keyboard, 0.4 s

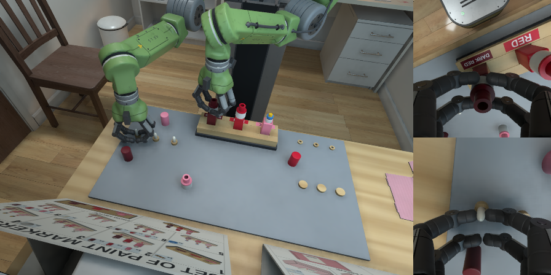R -192 567 477, 0 100 -8, 100 1 6, 7, tips 18 -12 130, 18 10 131, -18 8 129, -18 -9 129. L 40 487 534, 0 100 1, 80 1 -61, 7, tips 18 12 130, 18 -11 130, -18 -10 130, -18 11 130. Base. Camera 1326, 3 76 65, 100 -4 0

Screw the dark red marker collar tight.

R> x4 L> d1 f1 w1 e51 x7 ring 0 1 1
